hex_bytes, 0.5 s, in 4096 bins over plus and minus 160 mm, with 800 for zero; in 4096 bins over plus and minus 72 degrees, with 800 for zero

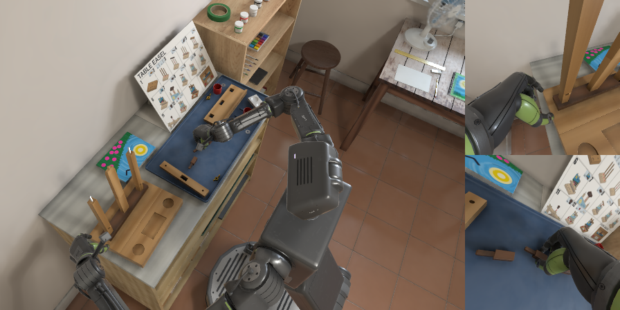R -15 1256 843, 0 100 0, -70 0 72, 3, tips 15 34 124, 16 60 125, 7 44 68, -10 40 60, -21 40 54. L -339 1177 380, 22 87 44, 90 0 -45, 36, tips 15 -12 124, 15 -81 125, 6 -44 74, -10 -40 66, -21 -39 60. Base. Camera 1276, 8 84 54, 100 -10 0

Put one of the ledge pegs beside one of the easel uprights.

7F9800636800800800FFF80C80480A8008008008018087D980180C7F27FA8137E67FF7FC802800800800A07800800800800800800800800800800800800800800800800800800
